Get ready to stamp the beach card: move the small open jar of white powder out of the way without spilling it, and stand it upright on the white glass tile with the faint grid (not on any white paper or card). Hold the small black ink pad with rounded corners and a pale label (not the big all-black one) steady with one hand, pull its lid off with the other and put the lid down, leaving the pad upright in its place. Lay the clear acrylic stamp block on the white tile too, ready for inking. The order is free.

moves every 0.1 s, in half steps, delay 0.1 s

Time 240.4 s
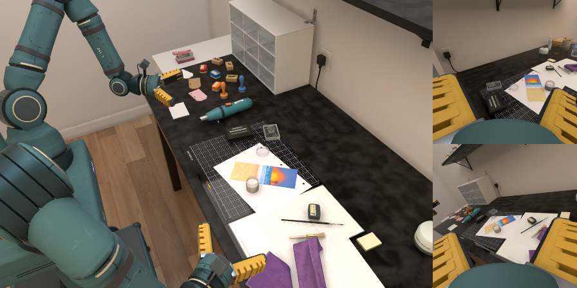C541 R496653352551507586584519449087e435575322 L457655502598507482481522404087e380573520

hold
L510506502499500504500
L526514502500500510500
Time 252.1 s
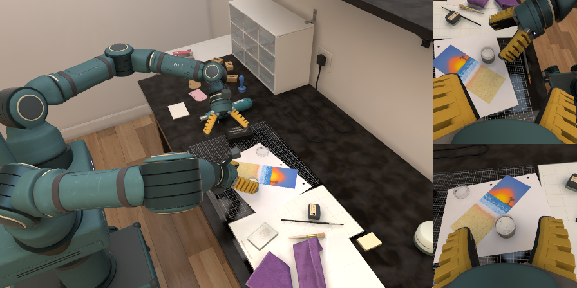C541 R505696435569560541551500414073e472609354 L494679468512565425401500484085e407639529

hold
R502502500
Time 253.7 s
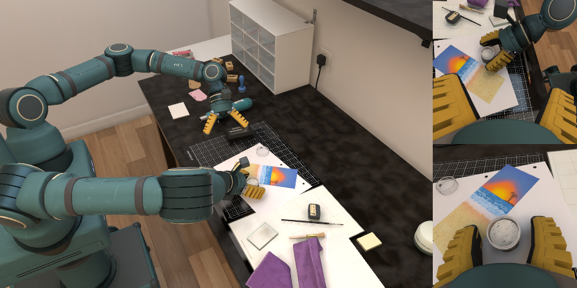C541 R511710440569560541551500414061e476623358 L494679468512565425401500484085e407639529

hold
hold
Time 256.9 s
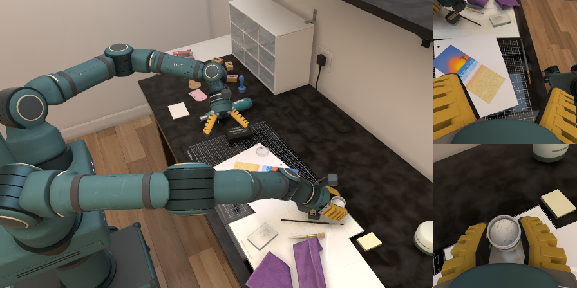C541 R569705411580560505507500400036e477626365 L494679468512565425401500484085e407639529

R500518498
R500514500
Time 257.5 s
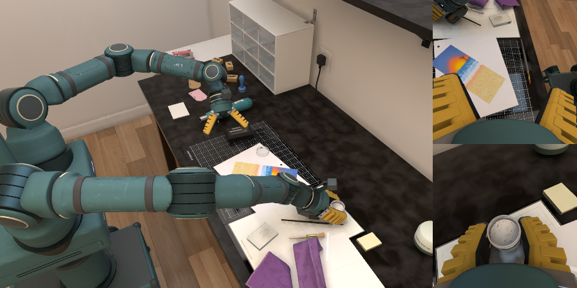C541 R569710410580560505507500400036e477630365 L494679468512565425401500484085e407639529

hold
hold
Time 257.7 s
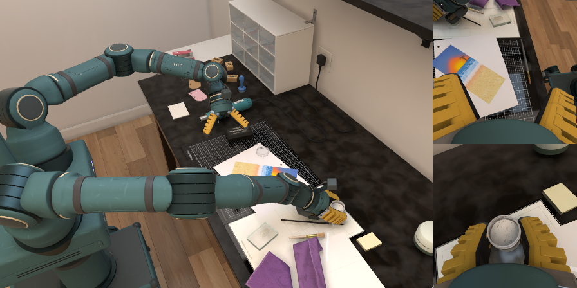C541 R569710410580560505507500400042e477630365 L494679468512565425401500484085e407639529

hold
hold
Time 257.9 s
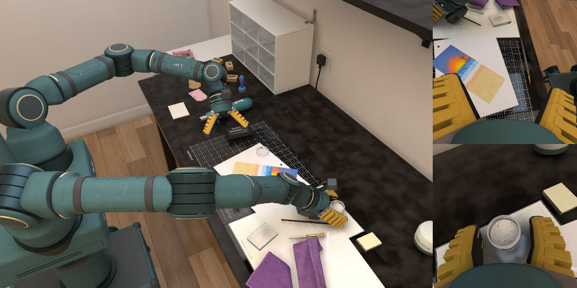C541 R569710410580560505507500400059e477630365 L494679468512565425401500484085e407639529

hold
hold
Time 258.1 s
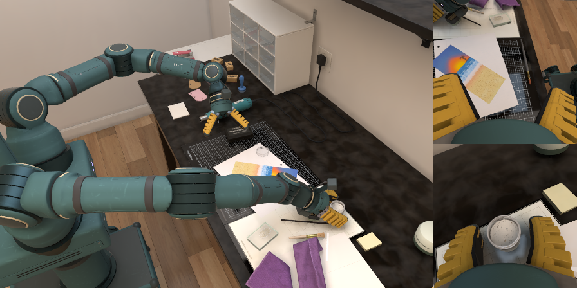C541 R569710410580560505507500400059e477630365 L494679468512565425401500484085e407639529

R498484500
R492466501e499466496
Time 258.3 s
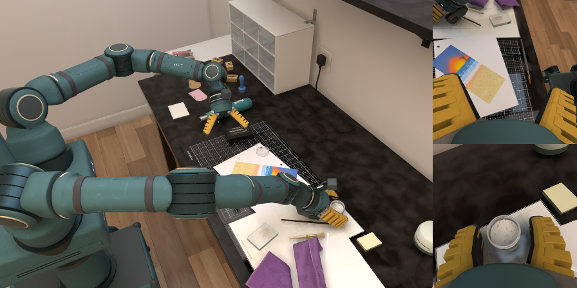C541 R569709410580560505507500400059e477630365 L494679468512565425401500484085e407639529

R479444503500504500500e495440495
R463432504500510500506e491430491
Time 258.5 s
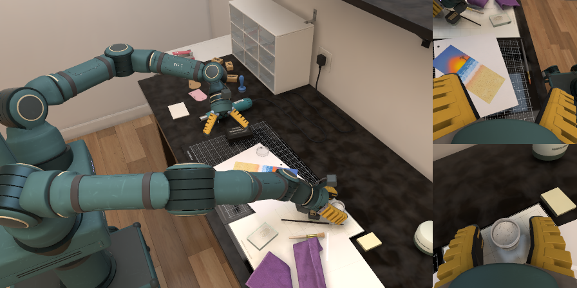C541 R568705410580560505506500400059e477626365 L494679468512565425401500484085e407639529

R444438507500516498500
R428458509500522498511
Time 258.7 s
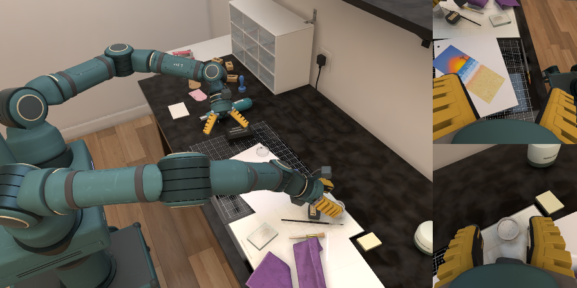C541 R563697411581559501501500400059e476618364 L494679468512565425401500484085e407639529

R426482509498524498500
R436502510498524498500
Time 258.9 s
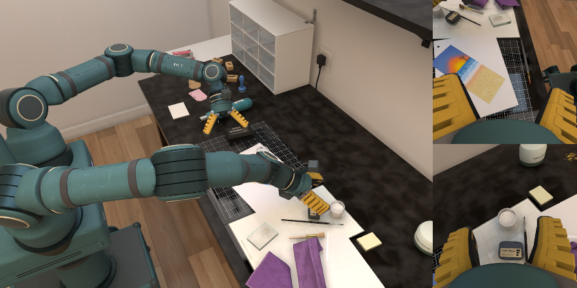C541 R555693412581559495493500400071e475612362 L494679468512565425401500484085e407639529

R459516506500518498500
R481522503500510500500
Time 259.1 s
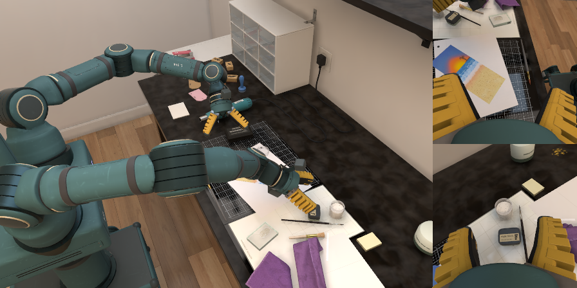C541 R548694413581558488485500401071e474611364 L494679468512565425401500484085e407639529

R494516501
hold
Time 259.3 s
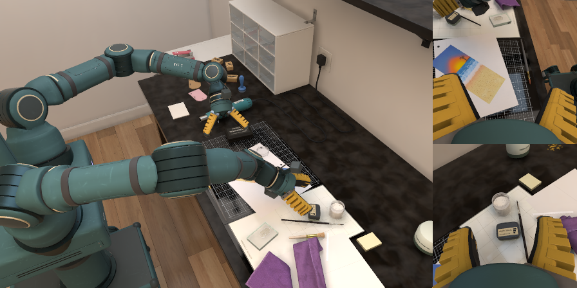C541 R547696413580558486482500402071e475612365 L494679468512565425401500484085e407639529

hold
hold
R509512497
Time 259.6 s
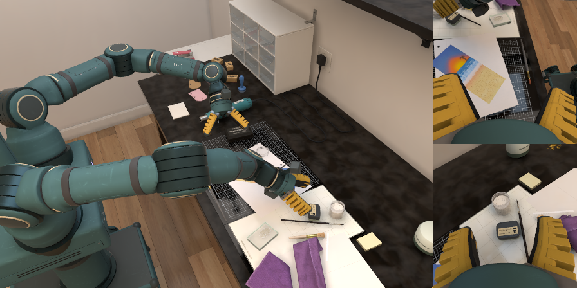C541 R547696413580558486482500402071e475613365 L494679468512565425401500484085e407639529

R519524495
R525534494
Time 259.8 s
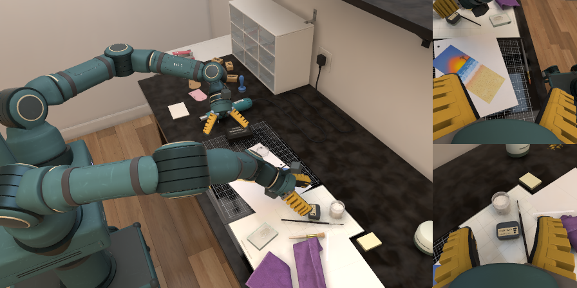C541 R548697413580558486482500402071e475614365 L494679468512565425401500484085e407639529

R527538494500500500496
R521538495
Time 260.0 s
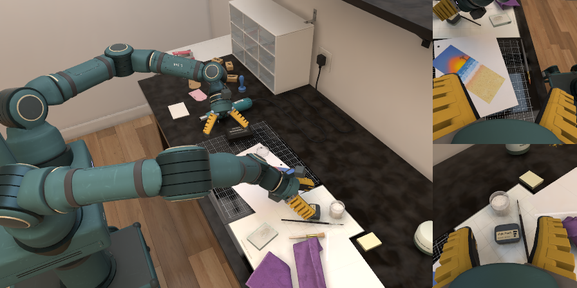C541 R550701412580558485482500402071e476617366 L494679468512565425401500484085e407639529

R513534496500500500493
R506526499
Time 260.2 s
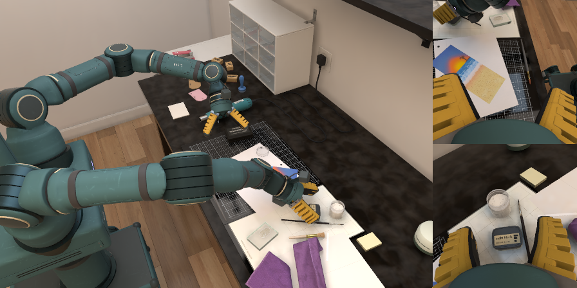C541 R553705411580558485482500402071e477621367 L494679468512565425401500484085e407639529

R502518500
hold
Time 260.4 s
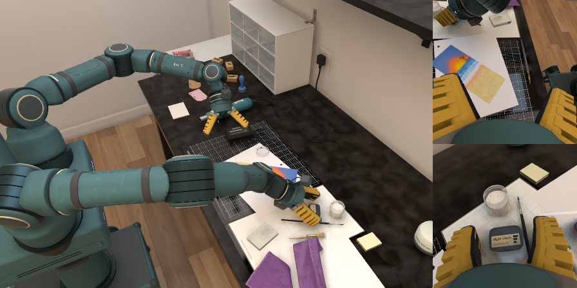C541 R554708411580558485482500402065e477624368 L494679468512565425401500484085e407639529

R500502500
R500500500500500500460
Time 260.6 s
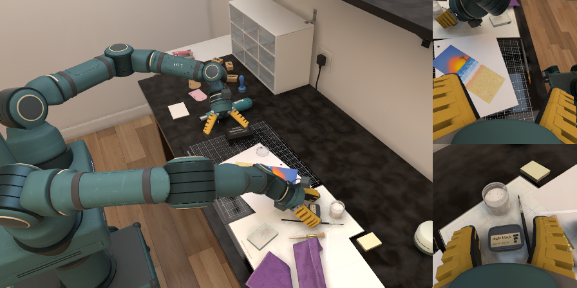C541 R554709411580558485482500402065e477625368 L494679468512565425401500484085e407639529

R500500500500500500460
R500500500500500500460
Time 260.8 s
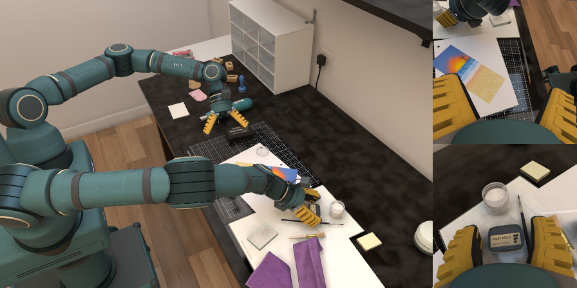C541 R554709411580558485482500402052e477625368 L494679468512565425401500484085e407639529

R500500500500500500490
R500500500500500500490
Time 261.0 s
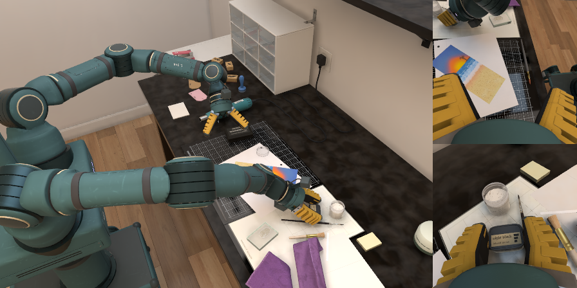C541 R554709411580558485482500402044e477625368 L494679468512565425401500484085e407639529

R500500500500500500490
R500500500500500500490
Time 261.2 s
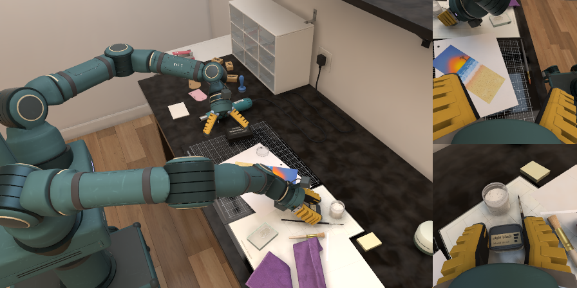C541 R554709411580558485482500402044e477625368 L494679468512565425401500484085e407639529

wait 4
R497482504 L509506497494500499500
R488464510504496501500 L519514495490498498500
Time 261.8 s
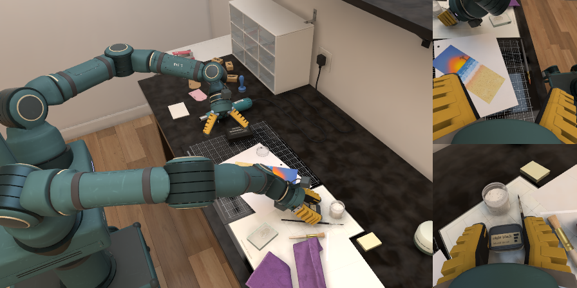C541 R554709411580558485482500402044e477625368 L494679468512565425401500484085e407639529

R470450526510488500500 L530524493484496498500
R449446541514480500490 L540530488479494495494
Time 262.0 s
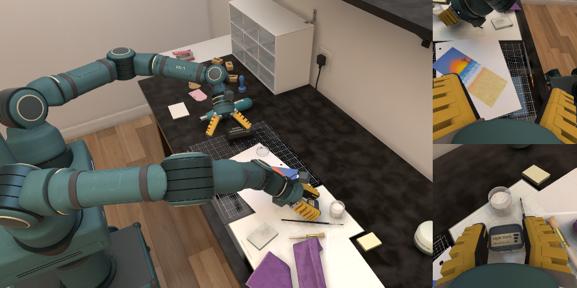C541 R552704413580558489485502401045e477621367 L497681468514561422401500483085e408642528

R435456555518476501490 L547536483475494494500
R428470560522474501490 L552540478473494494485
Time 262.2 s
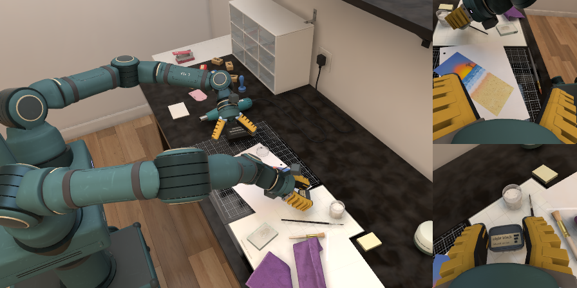C541 R545698418581559499493508401046e475615363 L502685466516553417402501481085e411648525

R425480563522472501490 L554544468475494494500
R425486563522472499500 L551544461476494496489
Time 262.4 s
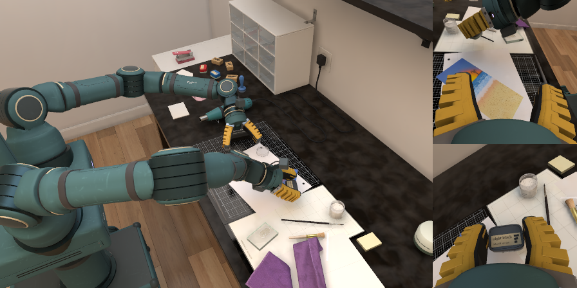C541 R537695425580559512503517401046e474612360 L508689463519544412402501479071e414656519

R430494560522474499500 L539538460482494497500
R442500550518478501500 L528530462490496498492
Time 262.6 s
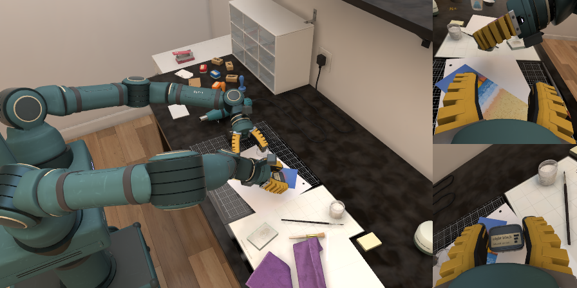C541 R529694432578557525513524404046e474611358 L513694459521536409403500477062e418662512

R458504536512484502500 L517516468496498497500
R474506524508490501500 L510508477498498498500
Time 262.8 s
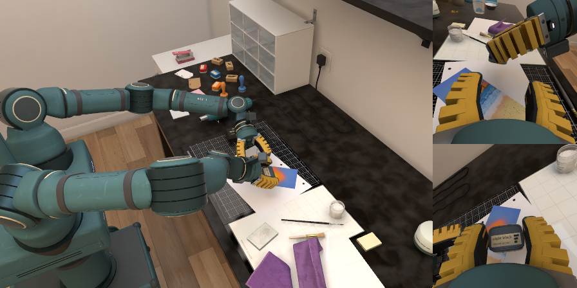C541 R523694437576555534520530407046e474613356 L515697455522533408403500476056e421665506

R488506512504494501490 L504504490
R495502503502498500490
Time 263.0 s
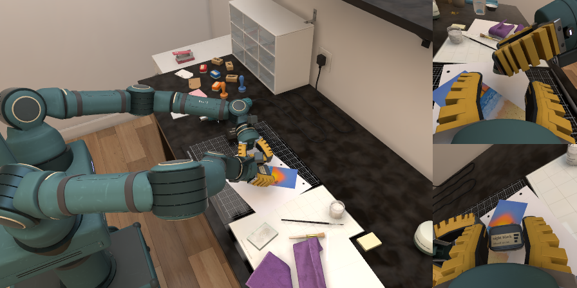C541 R520695439574555538523533408044e474615355 L516698453523533408403500476056e422666504

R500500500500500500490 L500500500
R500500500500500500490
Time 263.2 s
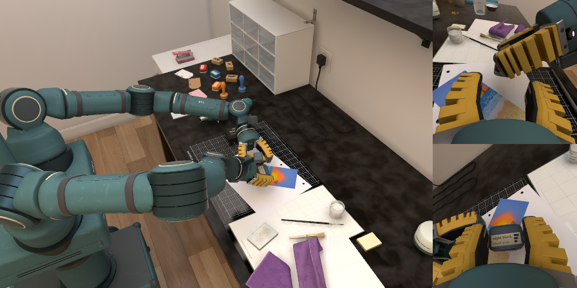C541 R520695439574555538523533408044e474615355 L516698453523533408403500475056e422666504

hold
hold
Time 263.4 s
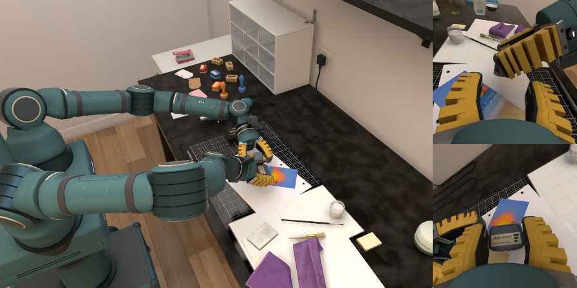C541 R520695439574555538523533408044e474615355 L516698453523533408403500475056e422666504

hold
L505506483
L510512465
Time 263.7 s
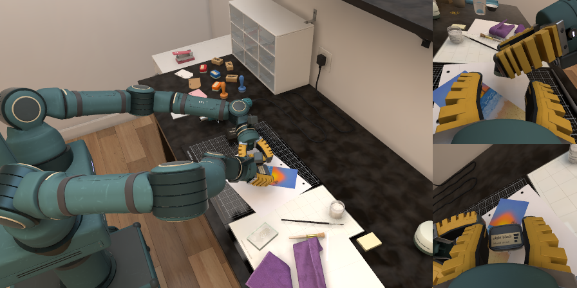C541 R520695439574555539523533408044e474615355 L516698453523533408403500475056e422666504

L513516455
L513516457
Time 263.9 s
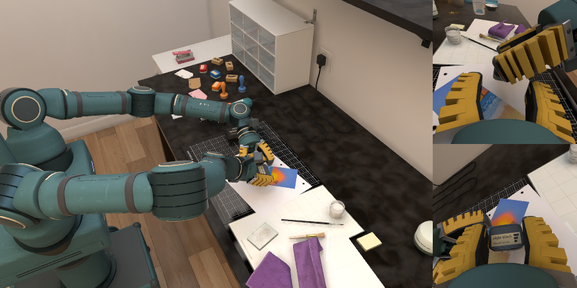C541 R520695439574555538523533408044e474615355 L517699449523533408403500476056e423667502

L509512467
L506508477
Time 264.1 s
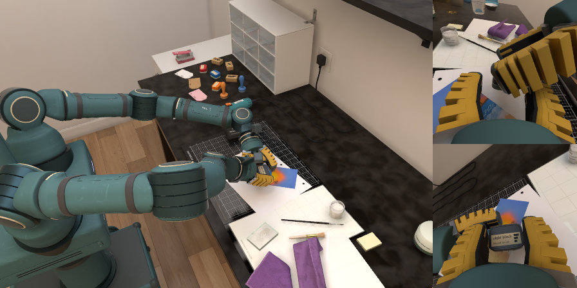C541 R520695439574555538523533408044e474615355 L519701445523533408403500476056e425667498

L502504488
L500502498
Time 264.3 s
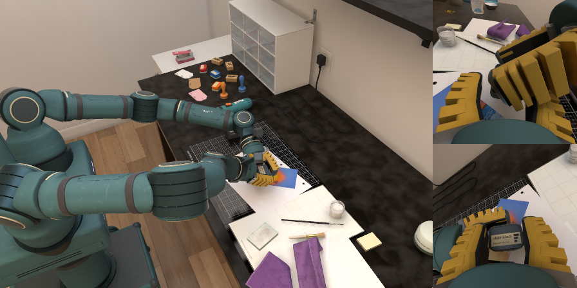C541 R520695439574555538523533408044e474615355 L519702442523533408403500476056e426668496

hold
L500500502500500500460
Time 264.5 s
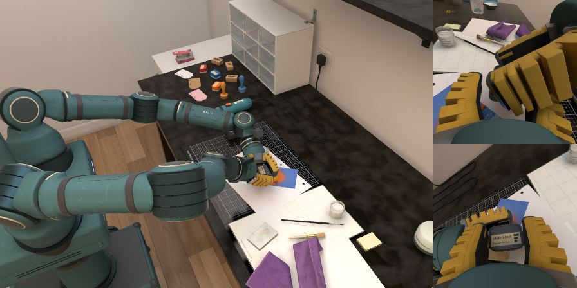C541 R520695439574555538523533408044e474615355 L519702441523533408403500475056e426668496

L500500500500500500460
L500500500500500500460
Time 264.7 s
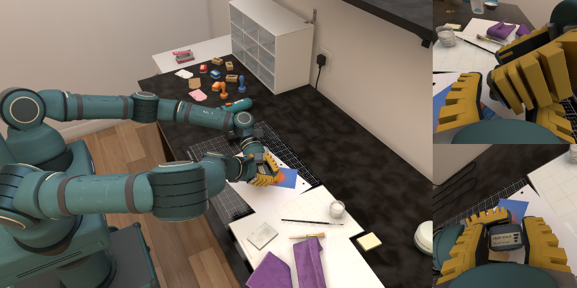C541 R520695439574555538523533408044e474615355 L519702441523533408403500475056e426668496

hold
L500500500500500500460
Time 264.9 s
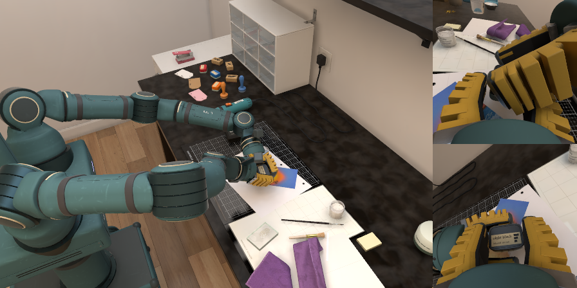C541 R520695439574555538523533408044e474615355 L519702441523533408403500475036e426668496

L500498500500500500490
L500500498500500500490
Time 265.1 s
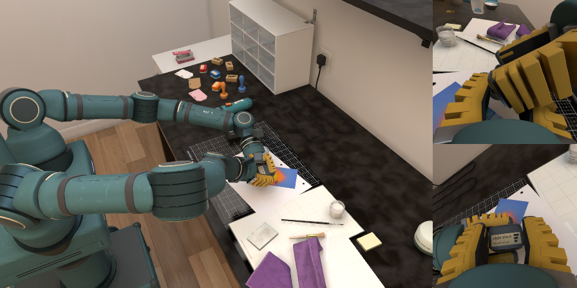C541 R520695439574555538523533408044e474615355 L519702442523533408403500475032e426668496

L500500498500500500490
L500500498500500500490
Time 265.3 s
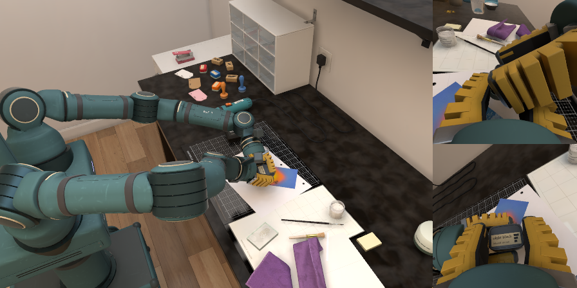C541 R520695439574555538523533408044e474615355 L519702442523533408403500475032e426668496

hold
hold
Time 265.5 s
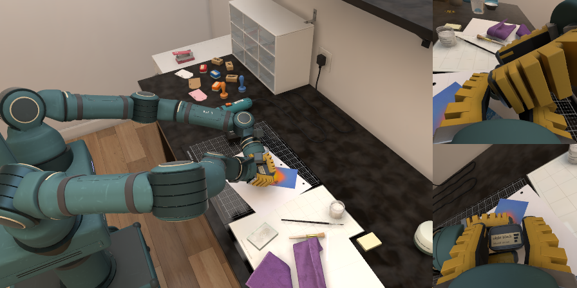C541 R520695439574555538523533408044e474615355 L519702442523533408403500475032e426668496

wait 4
R500496500
R503490496
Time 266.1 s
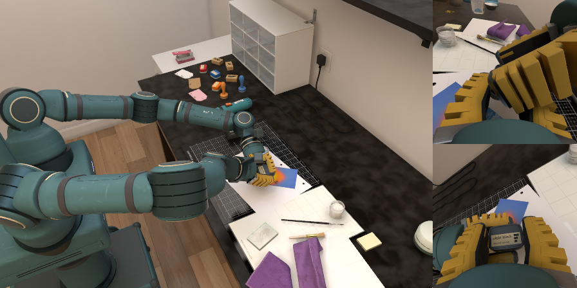C541 R520695439574555538523533408044e474615355 L519702442523533408403500475032e426668496

R503480494
R502472490
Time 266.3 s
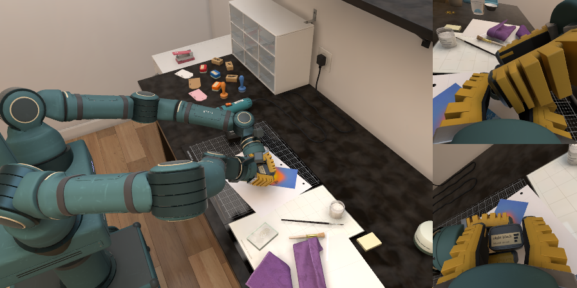C541 R520694438574555538523533408044e474615354 L520701441523533408403500475032e426668496

R493472479496500499500
R481480467490498496500
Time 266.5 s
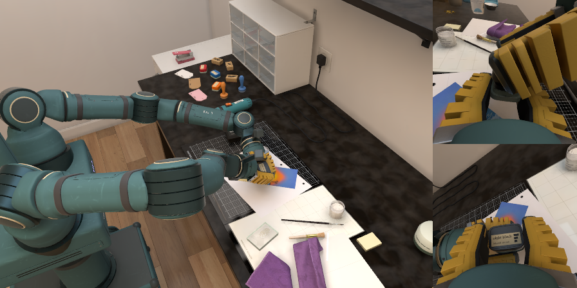C541 R520690437574555538523533408044e473612353 L519702441523533408403500475032e426668496

R456498457481496495500
R433516453473496492500 L500500502
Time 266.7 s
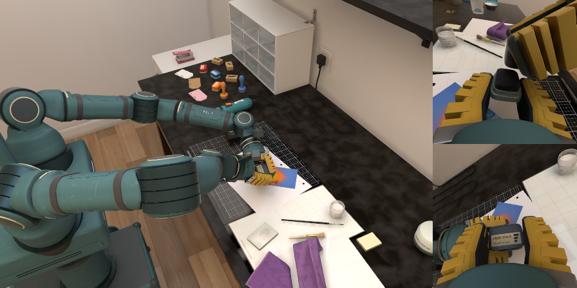C541 R518688433575555536525528407044e471608351 L519702441523533408403500475032e426668496

R421536459471496491500
R424552468471496493500e510516524
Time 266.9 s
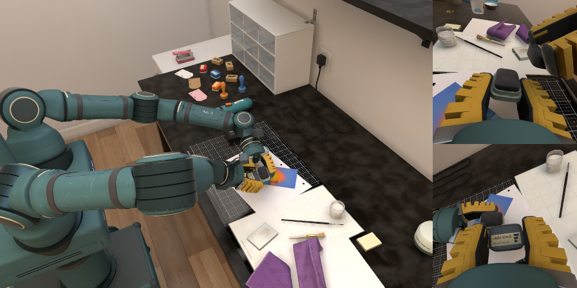C541 R509691428576556532527517405044e470606350 L519702441523533408403500475032e426668496

R443562479477496494500e517534531
R459562488485498496500e518548525
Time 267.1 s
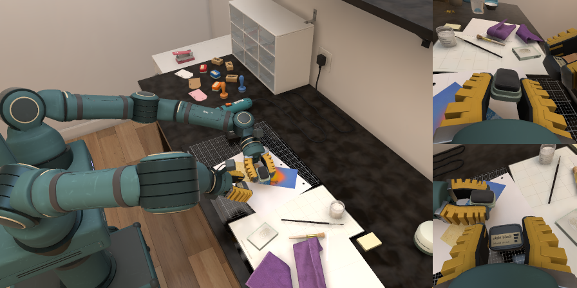C541 R501697424577558527529506405044e471607352 L519702441523533408403500475032e426668496

R477550494492500499500
R490534496496500499500
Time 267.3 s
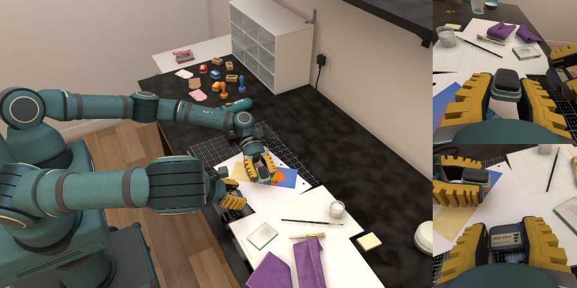C541 R498703423578558525530501404044e473612355 L519702441523533408403500475032e426668496

R498516500
R500506500
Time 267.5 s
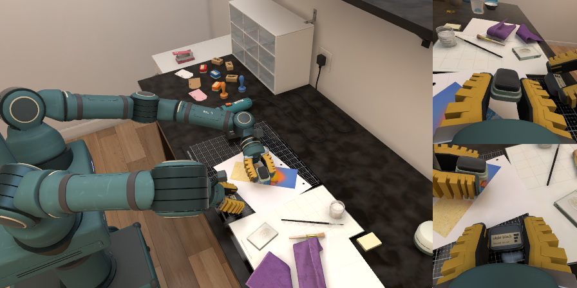C541 R497706423578558524530500405044e474616356 L519702441523533408403500475032e426668496

hold
hold
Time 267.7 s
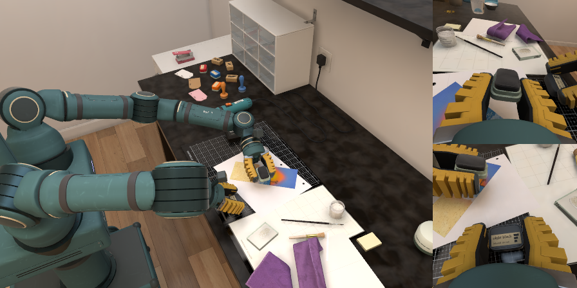C541 R497707423578558524530500405044e474616356 L519702441523533408403500475032e426668496

R500510500
R500520500
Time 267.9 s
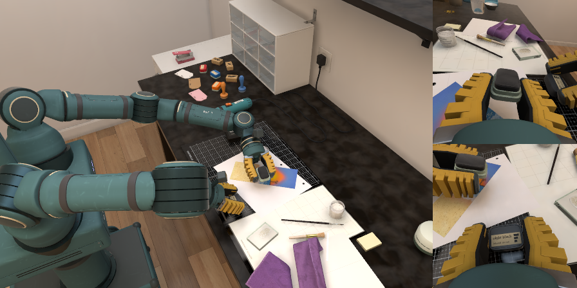C541 R497707423578558524530500405044e474616356 L519702441523533408403500475032e426668496

R500520500
R500516500500500500519
